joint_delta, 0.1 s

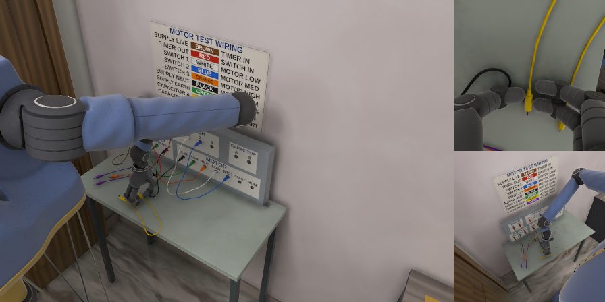R joints 76 30 -120 115 -54 -26 6, 525 -75 3, 2 10 -100, -95 30 1, 13, tips 0 -18 159, 15 18 160, -15 17 160. Torso joints 910. Camera -417 -861 1178, 73 30 -61, 40 -91 3

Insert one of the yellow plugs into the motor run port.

R499500500500502498499493t500502500i500496501m500495500
